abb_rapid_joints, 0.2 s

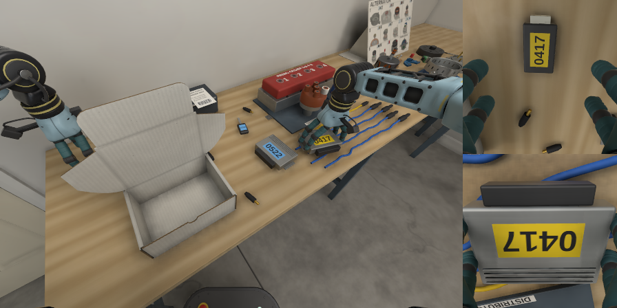R joints 105 38 -123 66 111 -74 -85, 583 -307 33, -1 0 -100, -27 96 0, 112, tips 19 -67 130, 19 65 131, -19 65 131, -19 -67 130. L joints 127 72 -123 103 -79 89 59, 451 375 119, 0 -1 -100, 84 54 -1, 86, tips 19 51 131, 19 -51 131, -19 -51 131, -19 51 131. Torso joints 600. Base. Head 0 50. Camera 133 0 495, 64 0 -77, 0 -100 0
T_ROB_R: MoveAbsJ [104.7,38.3,-123.3,65.8,111.0,-73.8,-84.5], vmax, fine, tool0;
T_ROB_R: g_MoveTo 111.7;
T_ROB_R: Set_thumb [18.6,-66.8,129.8];
T_ROB_R: Set_index [18.6,65.4,130.9];
T_ROB_R: Set_middle [-18.6,65.4,130.9];
T_ROB_R: Set_ring [-18.6,-67.1,130.2];
T_ROB_L: MoveAbsJ [126.6,72.4,-123.4,102.6,-79.1,89.4,59.4], vmax, fine, tool0;
T_ROB_L: g_MoveTo 86.3;
T_ROB_L: Set_thumb [18.5,51.2,131.3];
T_ROB_L: Set_index [18.6,-51.3,131.1];
T_ROB_L: Set_middle [-18.6,-51.3,131.0];
T_ROB_L: Set_ring [-18.6,51.4,131.0];
Set_torso [600.0];
Set_base [0.0,0.0,0.0];
Set_head [0.0,50.0];

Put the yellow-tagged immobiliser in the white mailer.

T_ROB_R: MoveAbsJ [108.8,39.1,-121.6,66.4,111.3,-78.8,-84.4], vmax, fine, tool0;
T_ROB_R: g_MoveTo 101.0;
T_ROB_R: Set_thumb [18.6,-44.2,134.7];
T_ROB_R: Set_index [18.6,27.8,135.5];
T_ROB_R: Set_middle [-18.6,27.8,135.5];
T_ROB_R: Set_ring [-18.6,-28.1,135.8];
T_ROB_L: MoveAbsJ [126.2,73.0,-123.7,103.4,-80.3,88.7,61.2], vmax, fine, tool0;
T_ROB_L: g_MoveTo 86.8;
T_ROB_L: Set_thumb [18.5,51.1,131.4];
T_ROB_L: Set_index [18.6,-51.7,131.0];
T_ROB_L: Set_middle [-18.6,-51.7,131.0];
T_ROB_L: Set_ring [-18.6,51.7,131.0];
